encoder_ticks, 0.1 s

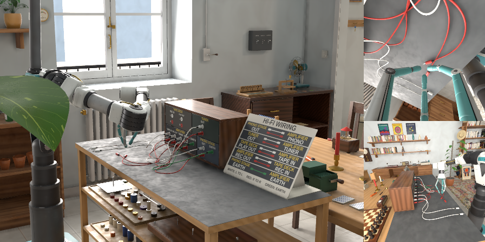R joints 54 64 -56 128 -101 77 70, 395 -127 76, 15 33 -93, -97 22 -7, 20, tips 0 -17 199, 14 8 199, -14 9 200. Torso joints 340. Base. Camera -821 -2286 700, 57 79 -20, 81 -59 0
2663,2778,1408,3506,901,2927,2841,20,0,-17,199,14,8,199,-14,9,200,340,0,0,2048

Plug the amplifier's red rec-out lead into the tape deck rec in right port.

2643,2779,1399,3504,888,2909,2826,20,0,-16,199,14,8,199,-14,8,200,340,0,0,2048
